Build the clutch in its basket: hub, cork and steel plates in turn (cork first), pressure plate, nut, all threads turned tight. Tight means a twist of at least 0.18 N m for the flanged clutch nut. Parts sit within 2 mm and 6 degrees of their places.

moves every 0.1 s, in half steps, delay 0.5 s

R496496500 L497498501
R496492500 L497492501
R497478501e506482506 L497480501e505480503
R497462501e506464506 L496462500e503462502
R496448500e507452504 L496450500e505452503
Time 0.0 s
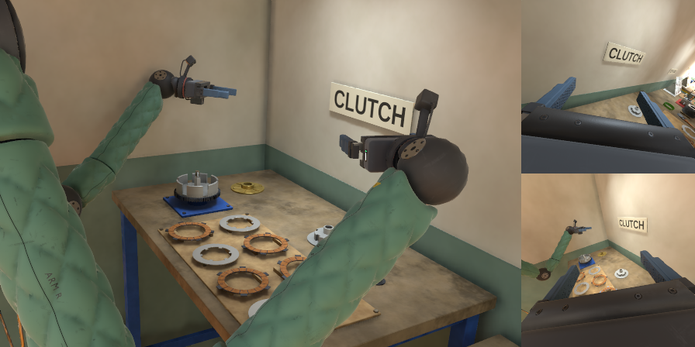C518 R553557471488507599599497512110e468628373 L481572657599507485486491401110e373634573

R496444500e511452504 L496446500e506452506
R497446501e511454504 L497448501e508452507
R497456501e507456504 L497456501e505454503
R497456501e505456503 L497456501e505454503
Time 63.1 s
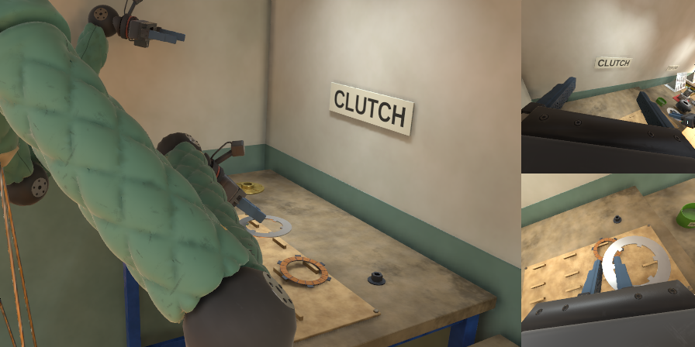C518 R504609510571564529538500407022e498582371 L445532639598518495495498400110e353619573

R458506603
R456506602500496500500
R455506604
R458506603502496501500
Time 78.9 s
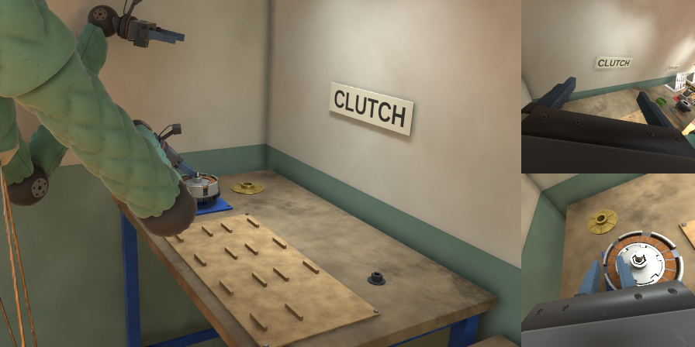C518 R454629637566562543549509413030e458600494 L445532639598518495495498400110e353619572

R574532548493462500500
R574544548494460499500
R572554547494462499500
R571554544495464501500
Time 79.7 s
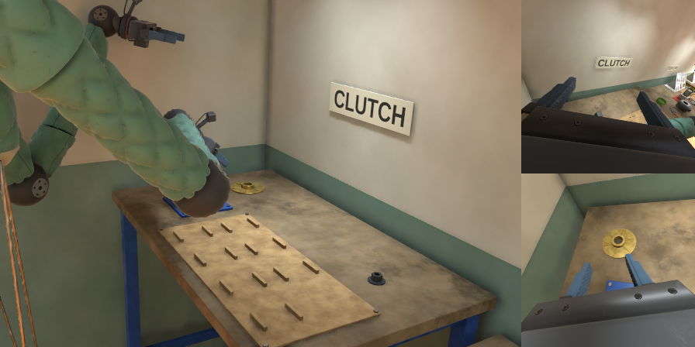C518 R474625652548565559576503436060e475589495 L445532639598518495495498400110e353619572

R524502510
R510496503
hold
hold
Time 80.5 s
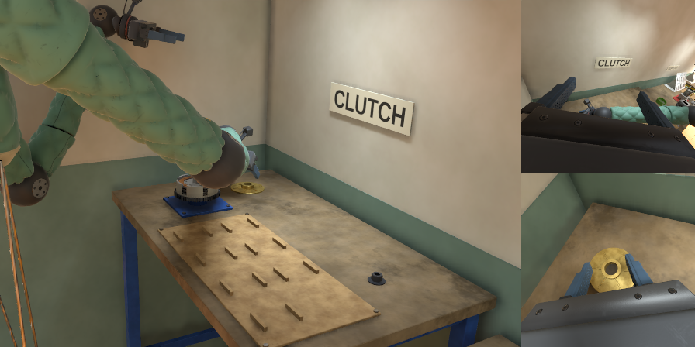C518 R495638665531568567591500458060e480577503 L444532639598518495495498400110e353619572

hold
R498496496
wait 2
R501506498
R503516502500498500500
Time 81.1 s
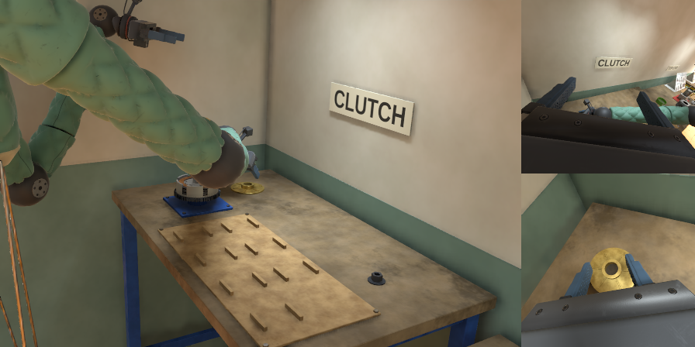C518 R494638665531568567591500458060e480577503 L445532639598518495495498400110e353619572

R502524504
R505528503
R503526499
R499520497
R498508496
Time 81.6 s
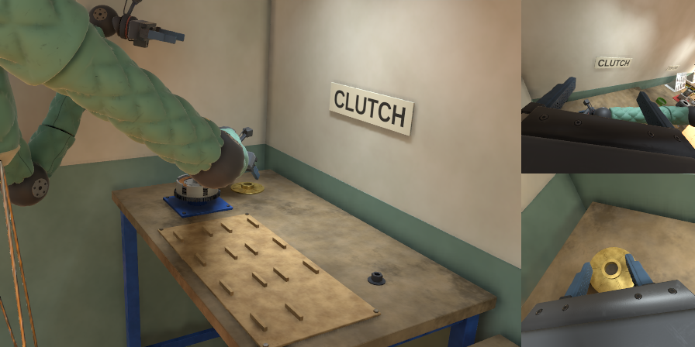C518 R495641665530568567591500459060e479577504 L445532639598518495495498400110e353619572

R499502497
hold
R499496497498500499460
R500496496498500499460
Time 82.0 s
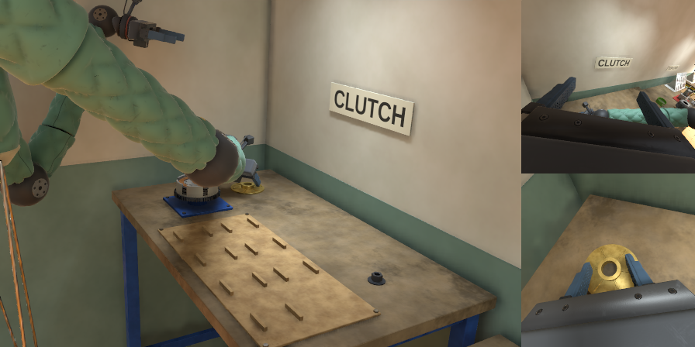C518 R496646666530568567591500459060e477577506 L444532640598518495495498400110e353619572

R498496496500500500460
R499496495502500501460
R498496496500500500490
R499496497500500500490
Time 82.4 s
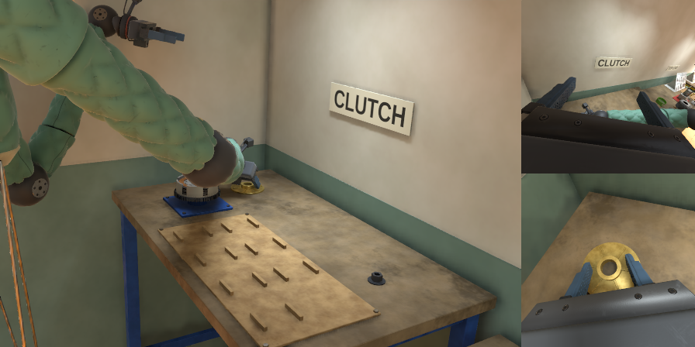C518 R495647666530568567591500459060e476578506 L445532639598518495495498400110e353619572

R499490497500500500490
R500478496
R491458488500502500500
R477438472502506501500
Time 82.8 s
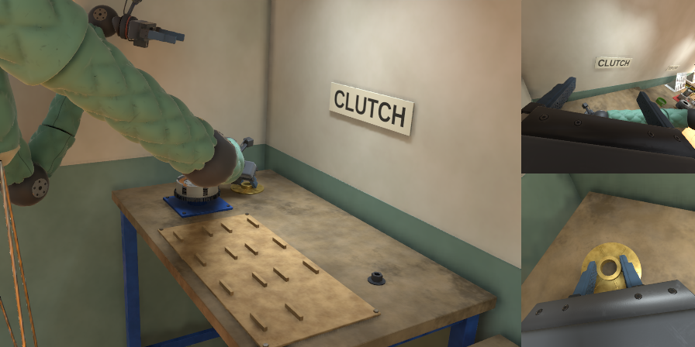C518 R495647666530568567591500459041e476578506 L445532639598518495495498400110e353619572

R463426457502512501500
R453422447500516500500e508520470
R448422442500518500500
R443424439500518500500
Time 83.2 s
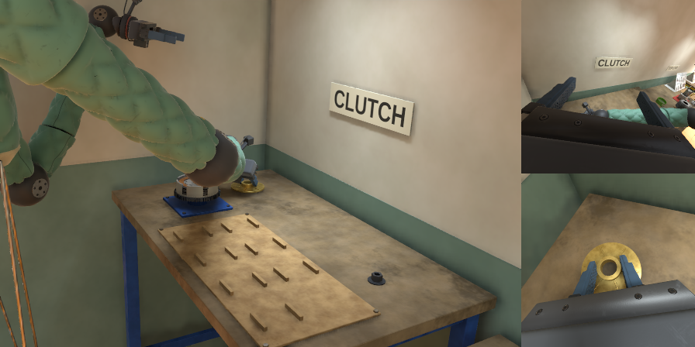C518 R495645666531568566591499459041e477577506 L445532640598518495495498400110e353619572

R443434436500520500500
R437450430500522500500
R434468424500522500500
R430484422500522500500
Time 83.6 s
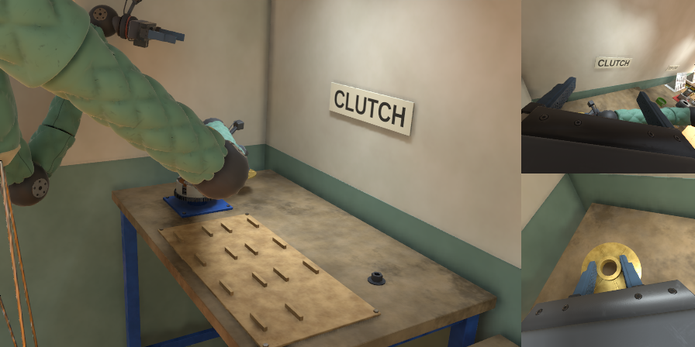C518 R486628655537568563586500449041e483582495 L445532639598518495495498400110e353619572

R435494429500520500500
R442500440500514500500e472534484
R458500457e479524488
R473500470500502500500
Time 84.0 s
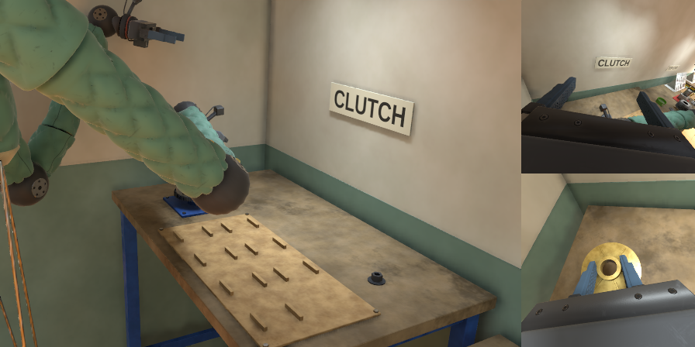C518 R473618641546568557577500437041e482588488 L444532640598518495495498400110e353619572

R487496483
hold
hold
R499496497
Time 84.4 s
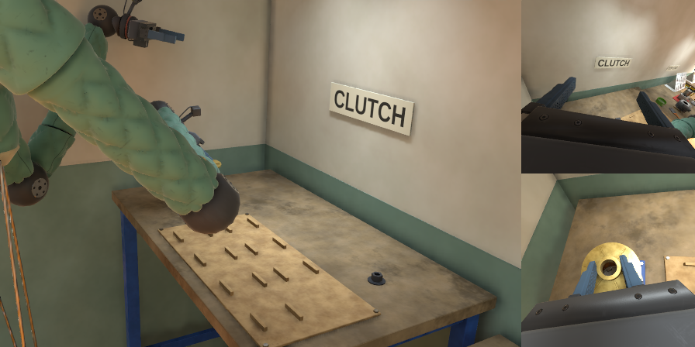C518 R461618629551568552571500429041e478595483 L444532639598518495495498400110e353619572

hold
R499500497
R499508497501496498500
R499518497501492498500
R502528497500492500500
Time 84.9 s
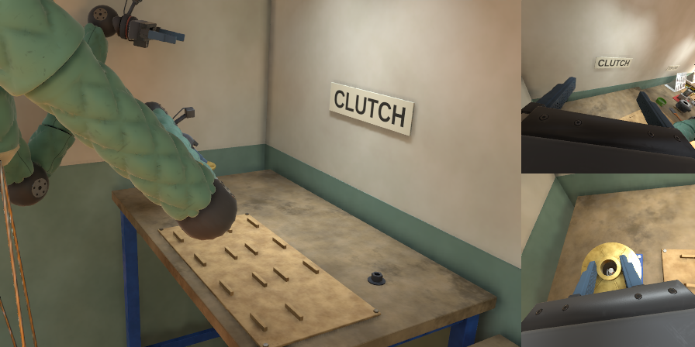C518 R460618627552568552571500429041e478595482 L445532639598518495495498400110e353619572

R499532497
R498528496500498500500
R497522498
R499516497
R499510497
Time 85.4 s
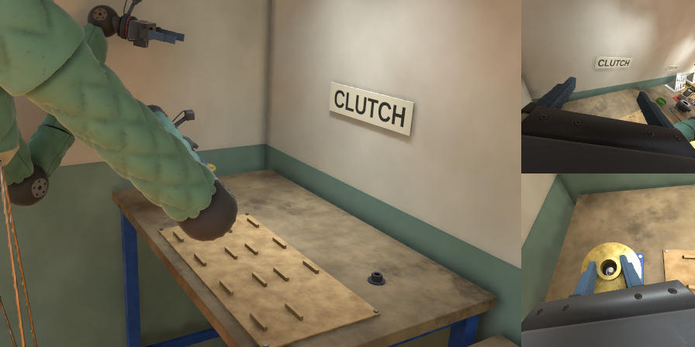C518 R460620627551568553572500431041e478596481 L444532639598518495495498400110e353619572

R499506497
R499502497500500500511
hold
hold
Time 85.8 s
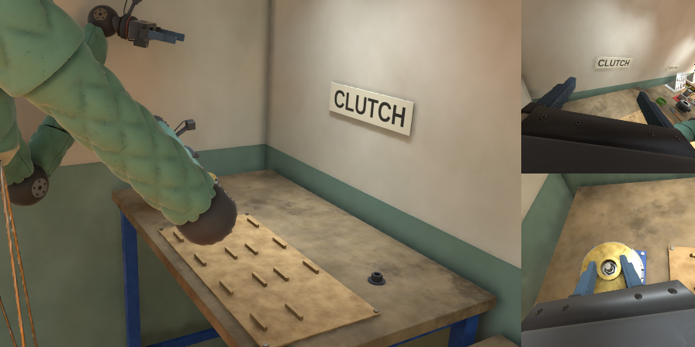C518 R460627627549568554574500433041e478597480 L445532639598518495495498400110e353619572

hold
R499490497
R499478497
R507462492
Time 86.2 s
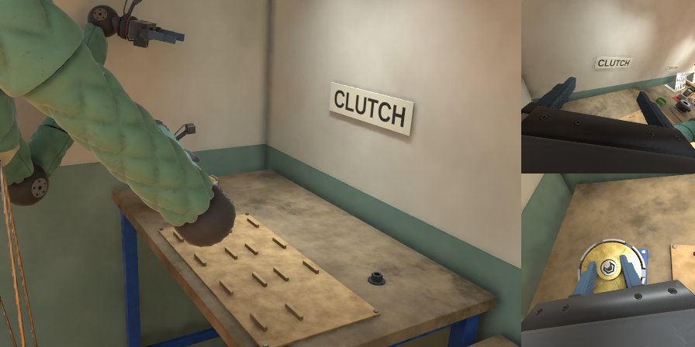C518 R460629627549568554574500433041e477597479 L445532639598518495495498400110e353619572

R518444481498500503500
R537448461494500506500
R559472440489502510500
R571496426486502512500e541496445
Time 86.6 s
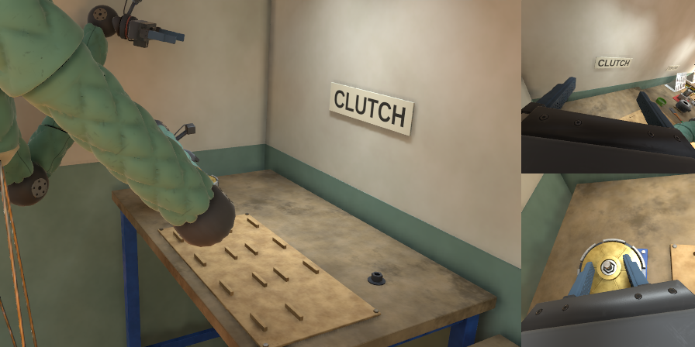C518 R460629627549568554574500433052e477597479 L445532639598518495495498400110e353619572

R577500420486502512500
R577500420486500512500
R576500422487500513500
R576500422487502513500
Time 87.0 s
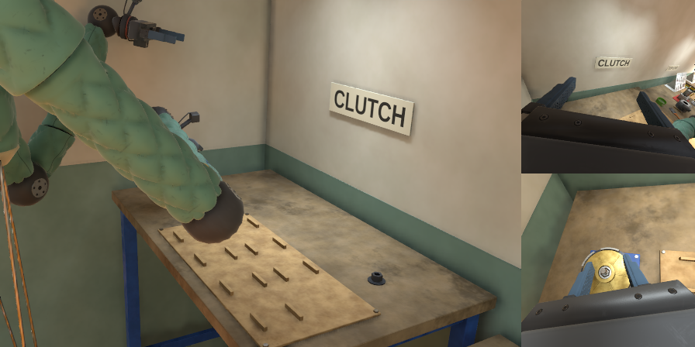C518 R464620623548570553574500433052e483595477 L444532639598518495495498400110e353619572

R577500420486502512500e537484441
R576500422486500512500e534484443
R575500421486500512500
R577500420485502514497
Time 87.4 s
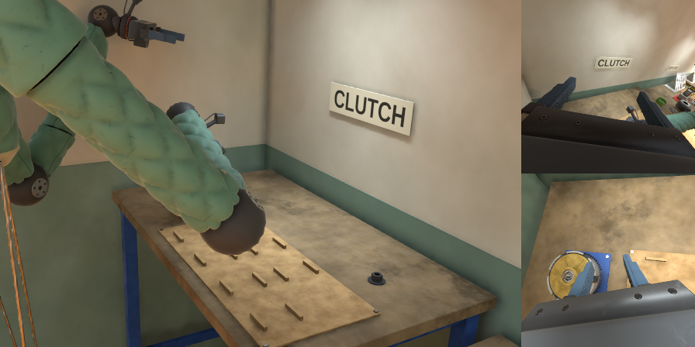C518 R479620608541579545574500432052e492593463 L445532639598518495495498400110e353619573

R577498420485502514500
R576500422486500512500
R577500420487500513500e526478448
R573500423487502513500e521480452
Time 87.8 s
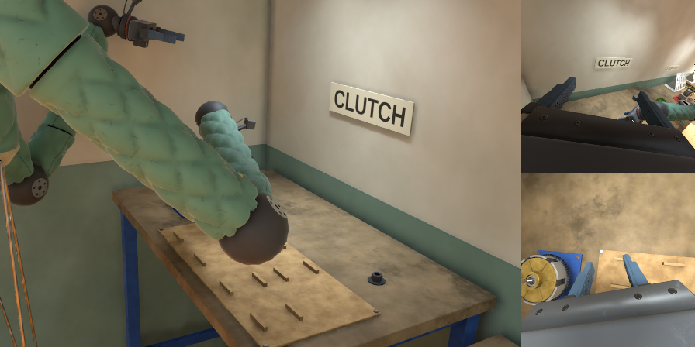C518 R497621590533588535573500432052e503589445 L445532639598518495495498400110e353619572

R576498419486502512500e522476455
R575496421486500512500e522472459
R573498423486500512500e520474463
R577498420486502512500
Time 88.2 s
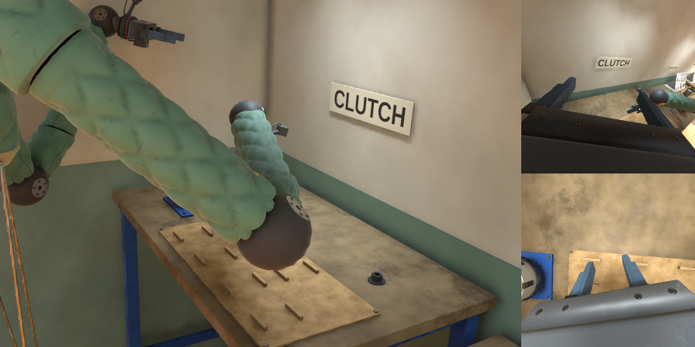C518 R514621573524594525573500431049e510584432 L445532639598518495495498400110e353619573

R573500423486502512500
R573502423487500513500
R573508423488500512500
R571522426489502510500
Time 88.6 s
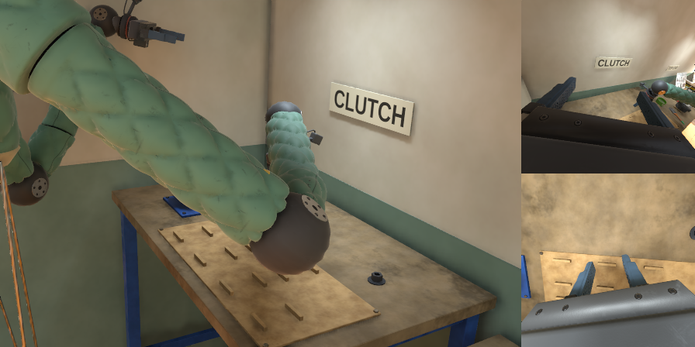C518 R528621559516597517572500431049e513580424 L445532639598518495495498400110e352619572

R565542434491500507500
R562558439494500503500
R552566447496500502500
R545556455
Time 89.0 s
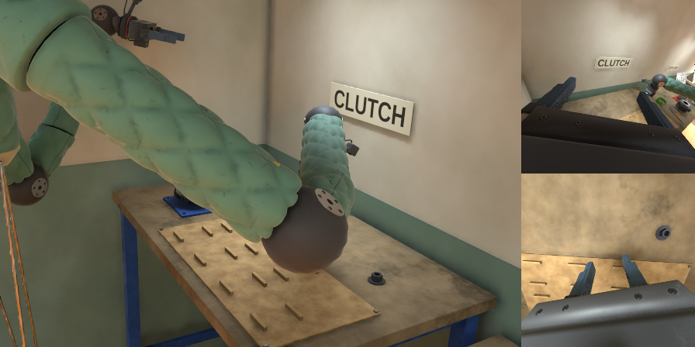C518 R546622541505600506572501431049e518572412 L445532639598518495495498400110e353619572

R543542455
R535522465
R522508478
R512500488
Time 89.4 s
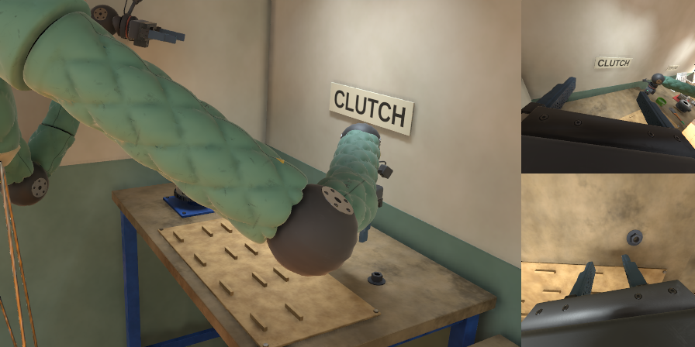C518 R560632527500600501572500430049e518571406 L445532639598518495495498400110e352619572

hold
hold
hold
hold
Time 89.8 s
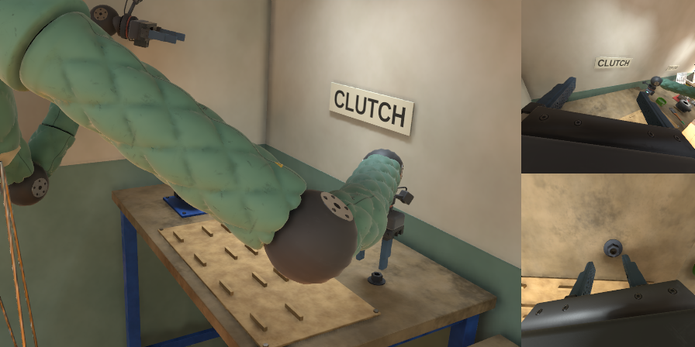C518 R568640519500600500572500430049e518571403 L445532639598518495495498400110e352619572

hold
R497494501
hold
hold
